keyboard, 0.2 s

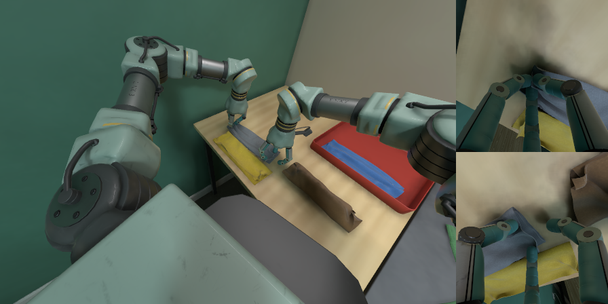R 175 463 360, 0 100 0, -38 0 -92, 46, tips 0 -31 146, 27 16 147, -27 16 147. L 24 460 554, -10 98 14, 99 9 13, 2, tips 0 10 147, 5 -4 148, -8 -5 147. Base. Camera 481, 0 77 64, 100 0 0

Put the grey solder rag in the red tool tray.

R> d1 s1 L> z3
